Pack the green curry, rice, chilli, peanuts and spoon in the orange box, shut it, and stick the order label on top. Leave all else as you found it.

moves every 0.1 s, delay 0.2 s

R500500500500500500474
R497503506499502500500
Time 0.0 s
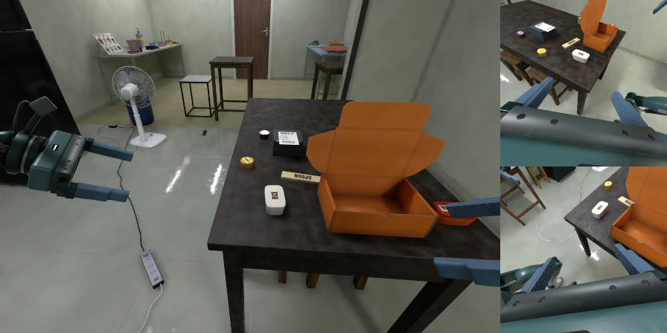C533 R563559298443564552567500574110e632537206 L442564339580552531530511405110e385588270 E510533

R491508515498504499500
R485514526496507498500
R479518536494511497500
R476521544493514497500
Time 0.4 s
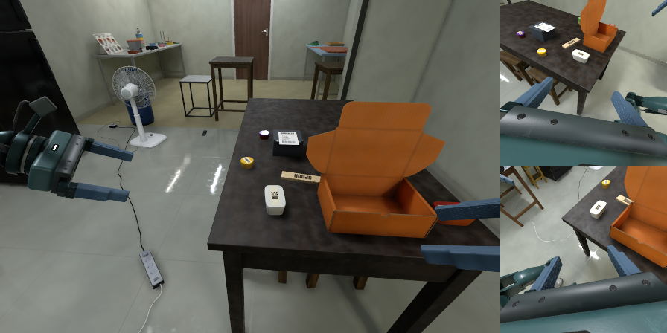C533 R558563306448567553573502569084e634544218 L442564340580552531530511405110e385588270 E510533

R474521546494515497500
R473522546494515497500e472524574
R474523545494515496500e468515566
R475523545493515496500
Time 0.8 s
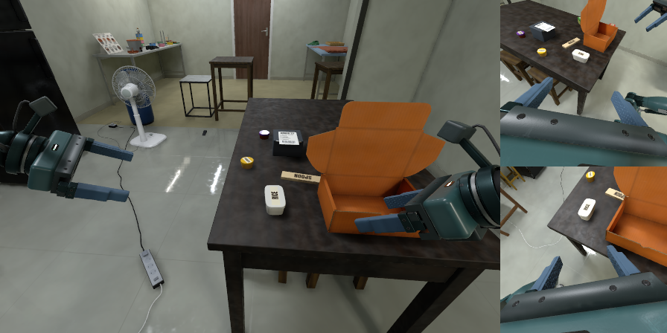C533 R549571322460573555584505554084e627561251 L442564339579552531530511405110e385588270 E510533

R474523545493515496500
R474523546493515497500
R474523546494515497500
R475523545494514496500
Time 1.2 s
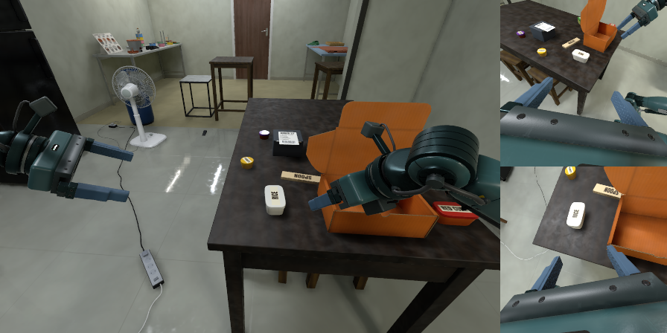C533 R538580341476581554594505535084e611565275 L442564339579552531530511405110e385588270 E510533

R476522544494514496500
R475522545493514497500
R475522545493514497500
R478520540494513497500
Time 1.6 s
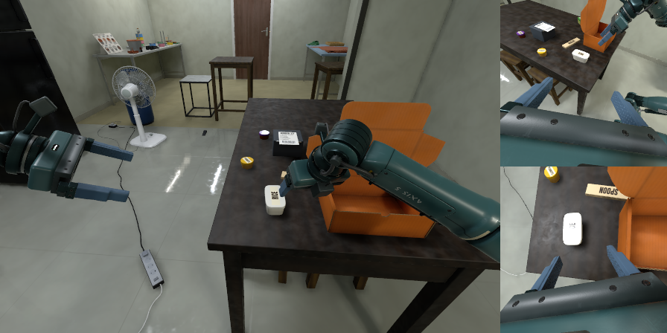C533 R526590362492587548599503512084e591564290 L442564340579552531530511405110e385588270 E510533

R484515531496510497500
R490510520498507499500
hold
hold
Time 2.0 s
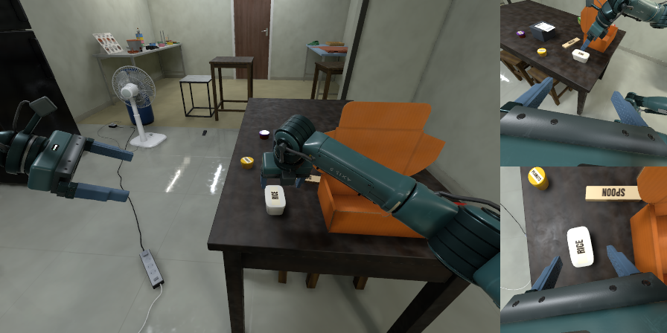C533 R520595373500590544600500499084e572562297 L442564339579552531530511405110e385588270 E510533

R502500501
hold
hold
R499506502
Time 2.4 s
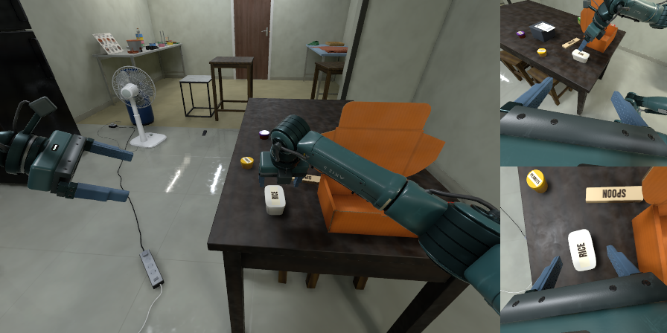C533 R520596374500590544600500499084e572562297 L442564339580552531530511405110e385588270 E510533

R498514504500500499500
R497525506
R497532508
R498533508500499500500
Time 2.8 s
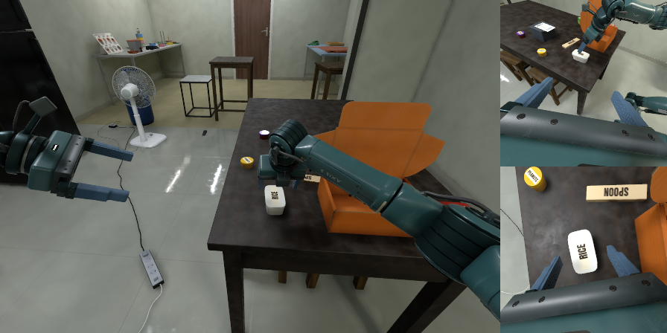C533 R519601375501590544600500499084e570563297 L442564340580552531530511405110e385588270 E510533

R499527507
R500518505
R500511503
hold
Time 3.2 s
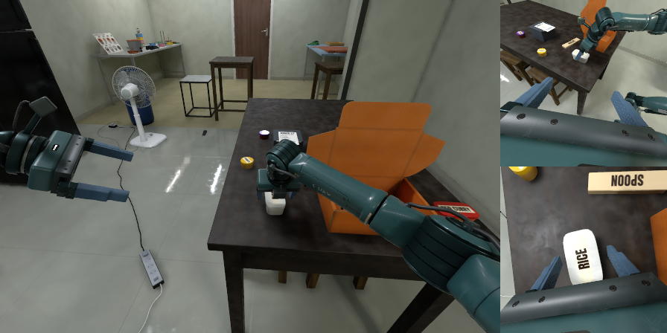C533 R518613378501590544600500499084e567567297 L442564339580552531530511405110e385588270 E510533

hold
R500500500
R500500500500500500470
hold
R500500500
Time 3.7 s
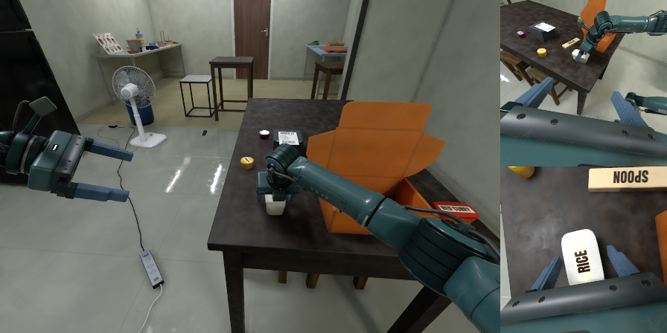C533 R518614379501590544600500499081e566568297 L442564340580552531530511405110e385588270 E510533

hold
hold
hold
hold
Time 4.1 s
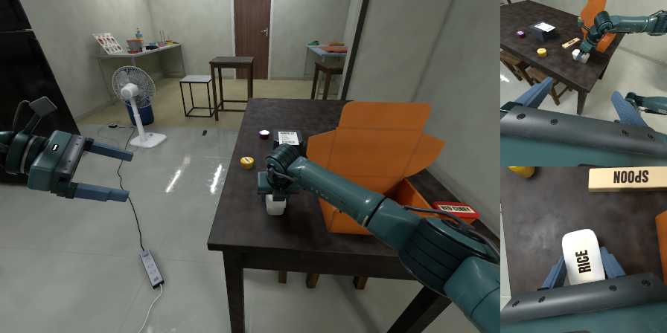C533 R518614379500590544600500500057e566568297 L442564340580552531530511405110e385588270 E510533

R500500500500500500495
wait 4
R500488500
R501475498
R504463490
R509461479500498500500
R515463467500497500500
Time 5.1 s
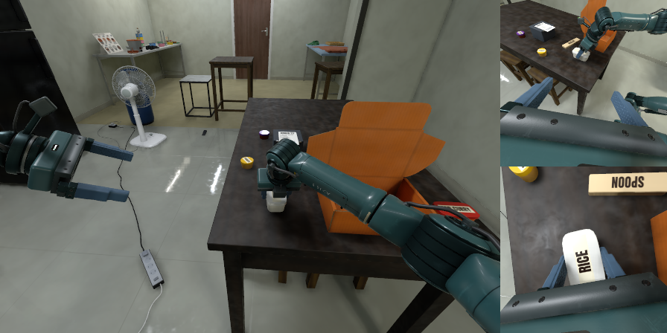C533 R519607378500590544600500500057e569565297 L442564339580552531530511405110e385588270 E510533

R519470457499496500500
R521473452499496500500
R521474451499495500500
R522474451499495500500
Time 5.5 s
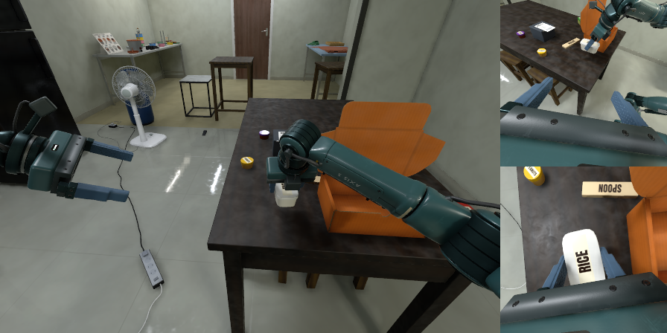C533 R526591361498590544600500505057e585563293 L442564339580552531530511405110e385588270 E510533

R521474453499496500500
R517479461499497500500
R512485471499498500500
R507492484
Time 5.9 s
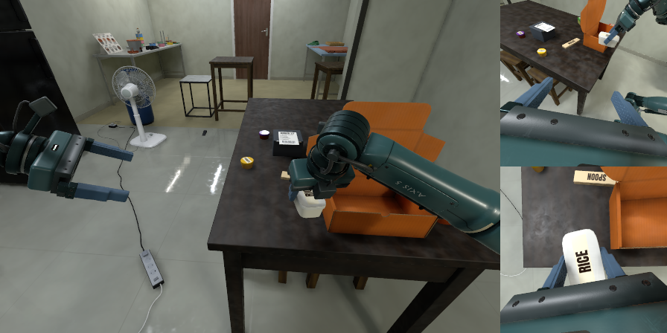C533 R534582344496590544599499510057e599561286 L442564340580552531530511405110e385588270 E510533

R502497495500499500500
R500499500
hold
B501500499
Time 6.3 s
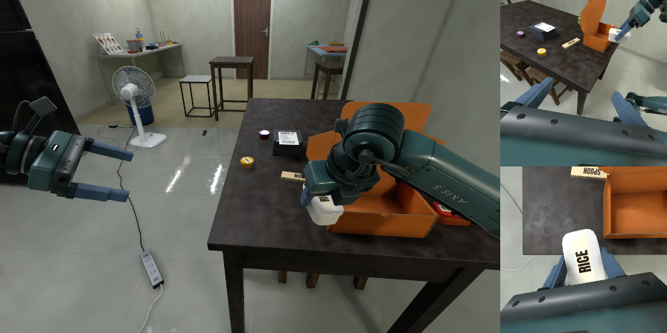C533 R536579338495590544599499512057e601560285 L442564339580552531530511405110e385588270 E510533

B507498492
R500500500 B518495479
B532491463
B544488449
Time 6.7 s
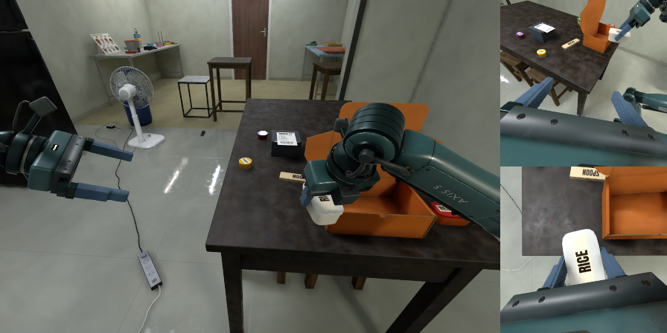C533 R536579338495590544599499512057e602560285 L442564340580552532530511405110e386588270 E510533

B553485438
B559482431
B562480427
B561481427
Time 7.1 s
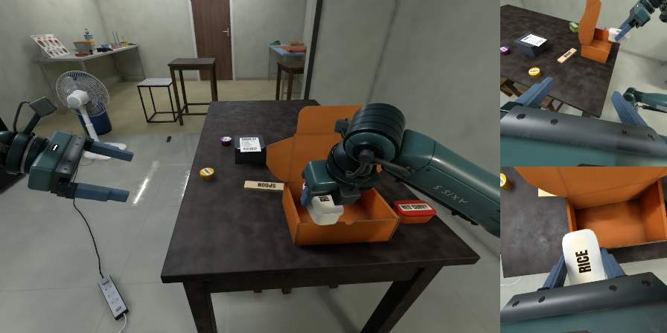C533 R536579338495590544599499512057e602560285 L442564340580552531530511405110e386588270 E510533

B557482431
B551485440
B542488451
B530492465
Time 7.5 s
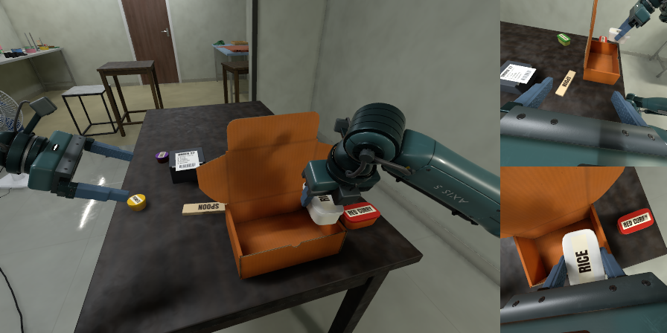C533 R536579338495590543599500512057e601560284 L442564339580552531530511405110e385588270 E510533

B515495481
hold
hold
hold
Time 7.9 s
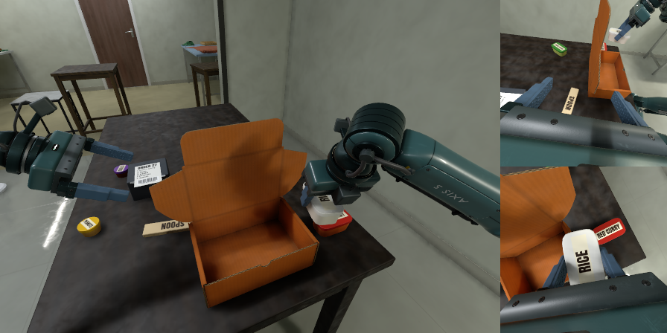C533 R536580338495590543599500512057e601560284 L442564339579552531530511405110e385588270 E510533

hold
hold
hold
R491503500500497500500 L494504508499496500460
R479507501500494500500 L487508517499492500460
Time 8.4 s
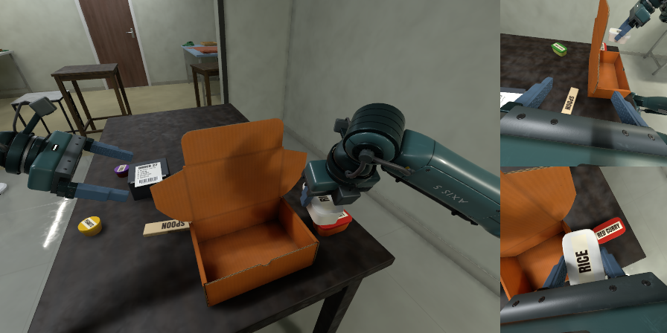C533 R536579338495590544599499512057e602560285 L442564339580552531530511405110e385588270 E510533

R464512502500491500500 L479513528498486500460
R455516502500488500500 L473516535498482499463
R454519502500487500500 L471518539498480499500
R458522503500489501500 L470519540497480499500
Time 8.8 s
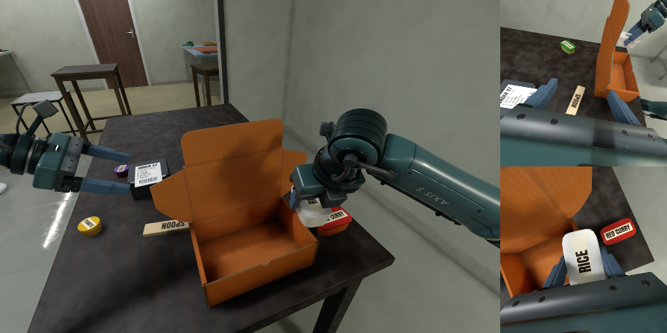C533 R526583339491590543598499522057e594562289 L436568348574553541543509410084e385588269 E510533

R471527504500493501500 L470518539497480500500
R483533505500495501500 L469518539498480500500e503500507
R492538506 L469519539498480500500e505501509
R496539506 L470519538497480500500e506501511
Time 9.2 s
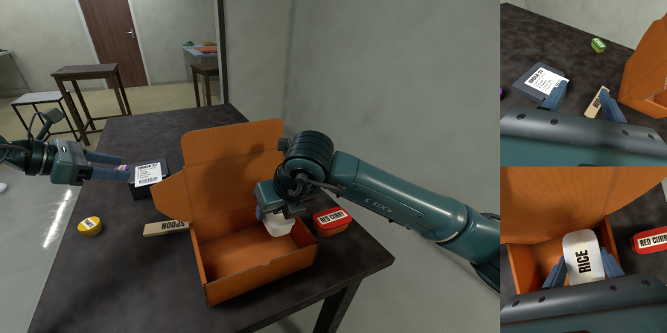C533 R511593340485590541594500535057e586567291 L424576365561554558567505426061e386588271 E510533

R498536504 L469518538497479500500
R499529503 L469518538498480500500
R500519502 L469518538498480500500
R500511501 L469519538498480499500
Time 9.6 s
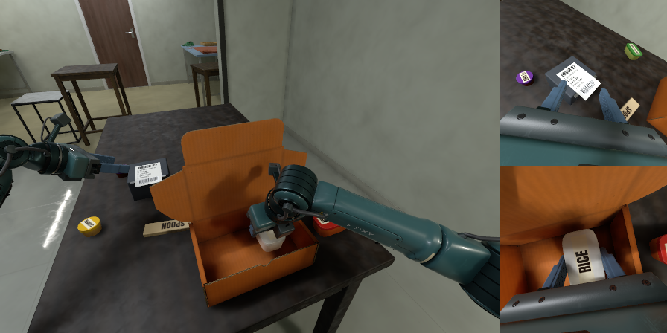C533 R509610343484590540593500537057e585574289 L409585383540557572587503450061e388588276 E510533

L470518537498480499500
L470518537497479500500
L470518536497479500500e519495528
L470517535498480500500
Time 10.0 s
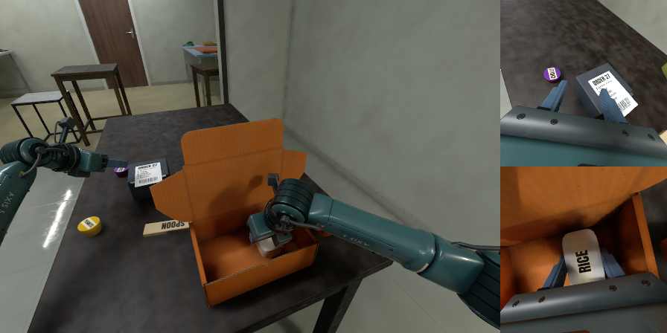C533 R509613343484590541593500536057e585575288 L397593398518559578597501477061e393586285 E510533

L476515529498484500500
L483510521499489500500
L492505511500494500500
L498501504500497500500
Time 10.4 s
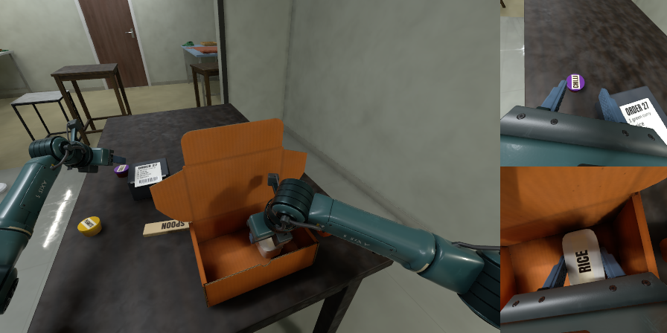C533 R509613343484590541593500536057e585575288 L387598410501562579600500498061e400582296 E510533

hold
L500500500
L500500500
hold
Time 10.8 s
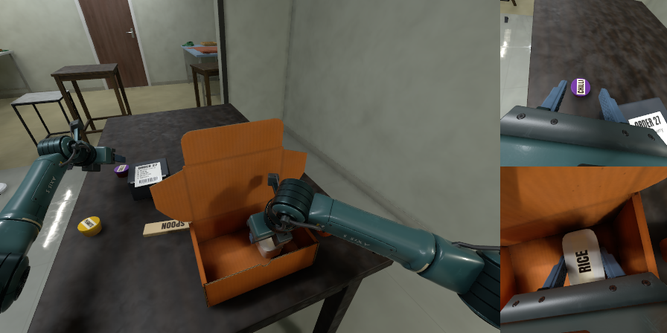C533 R509613343484590541593500536057e585575288 L386599412498562579600500502061e401582297 E510533

L499499500
hold
L499500500
hold
hold
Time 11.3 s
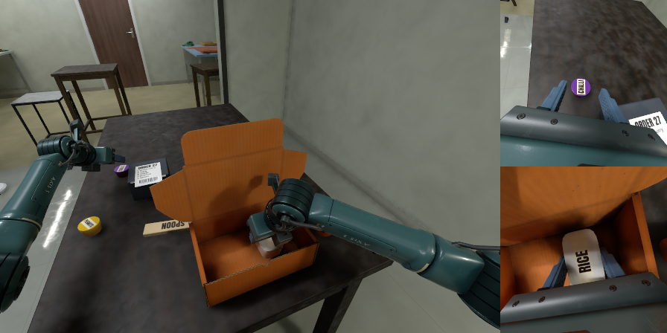C533 R509613343484590541593500536057e585575288 L385599412498562579600500502061e401582297 E510533

R500501500500500499512
hold
R500501500500500500500
hold
hold
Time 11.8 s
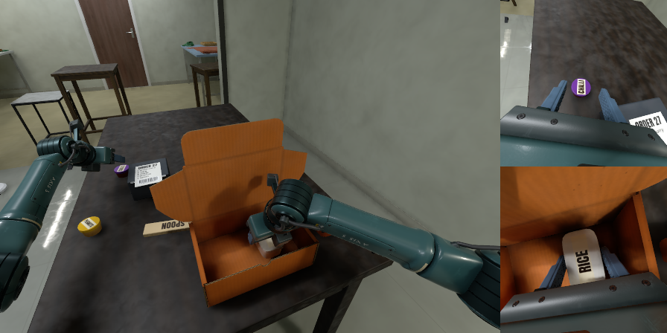C533 R509613343484590541593500536069e585575289 L385599412498562579600500502061e401582297 E510533

hold
L500506503
L500513508
L500522513
L500527517
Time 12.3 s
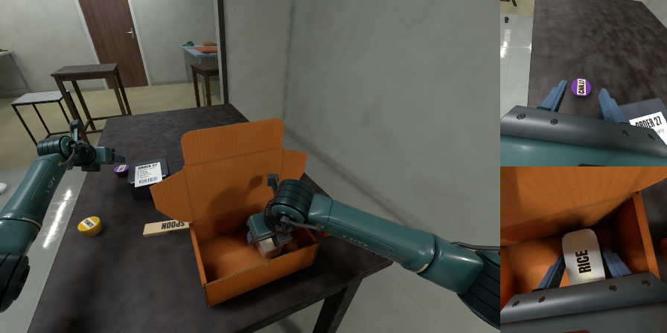C533 R509613343484590541593500536069e585575288 L385601413498562579600500502061e402581298 E510533

L500528517
L501525515
L501517510500500500500
L501510505
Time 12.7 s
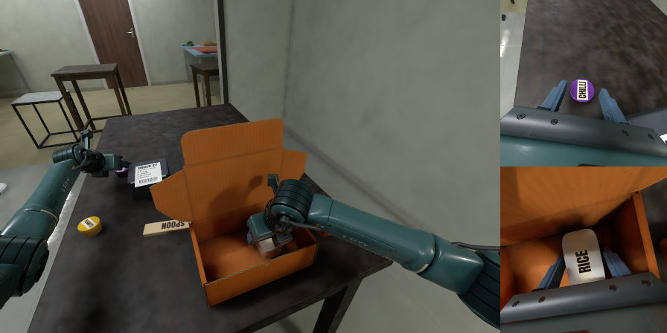C533 R509613343484590541593500536069e585575288 L385611419498562579600500502061e408577305 E510533

hold
hold
L499500500
L499501500500500500486
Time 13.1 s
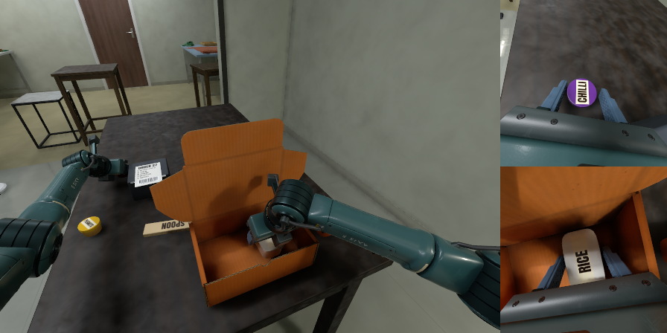C533 R509613343484590541593500536069e585575288 L385615421498561579600500502061e410575307 E510533

hold
hold
hold
hold
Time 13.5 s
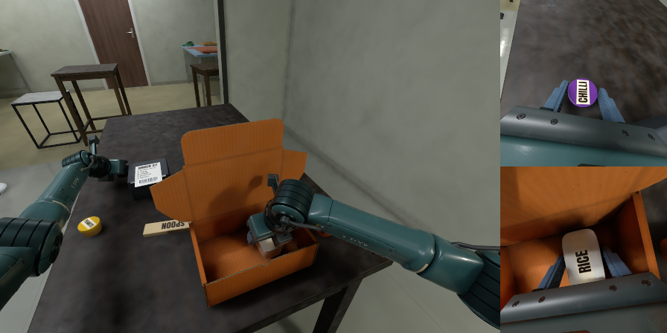C533 R509613343484590541593500536069e585575288 L385615421498561579600500502049e410575307 E510533

hold
R501490498 L500490500
R502478496 L499479499
R503464494 L499467494
R506457494500501500515 L500463486500501500500e484511484
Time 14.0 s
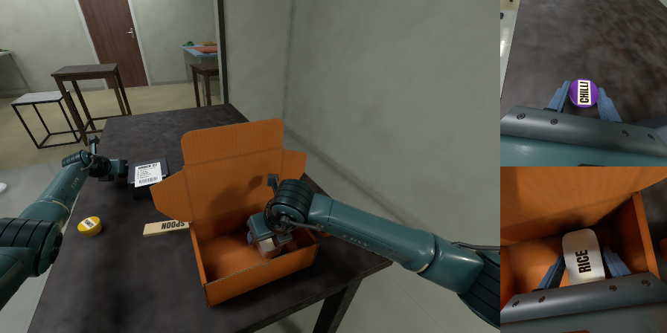C533 R509609342484590541593500537069e586574289 L385611421498561579600500502049e409575306 E510533

R517464499500506500500 L499464473500502500500e478517474
R530476505500511500500 L499469462500503500500e472519465
R541489510500515500500 L500473456500504500500e470516462
R546495512500517500500 L502475457e473511464
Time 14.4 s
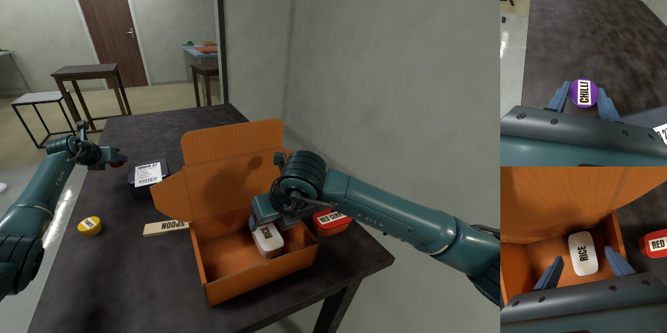C533 R514596341486590542595500531084e590567290 L385598413500562579600500500049e400581296 E510533

R550498514500519500500 L501480465500503499500e479505471
R550499514500519500500 L501486475e486502480
R550499514500518499500 L500493487
R549498514500518499500 L500498496500501500500
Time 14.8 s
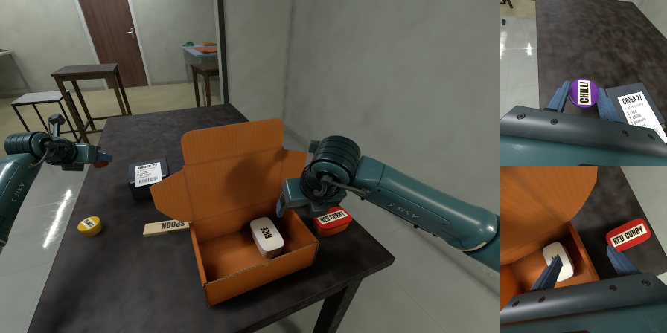C533 R536593347498590544600501503084e599566285 L386589396504562579600500496049e391584284 E510533

R550497514500519500500
R550497513500519500500
R550498513500519499500
R548498513500518499500
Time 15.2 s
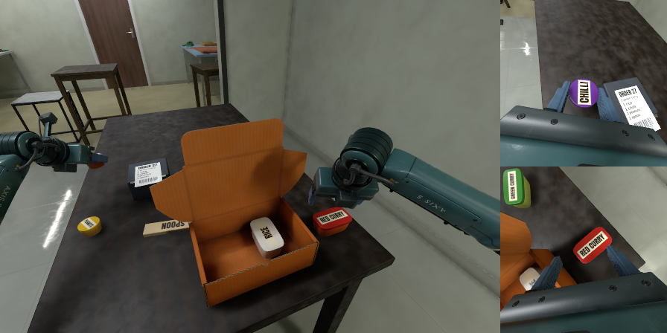C533 R554592352508590543598500480084e605564280 L386588395504562579600500495049e390584283 E510533

R538498510500514500500
R528498507501510500500
R514499504
hold
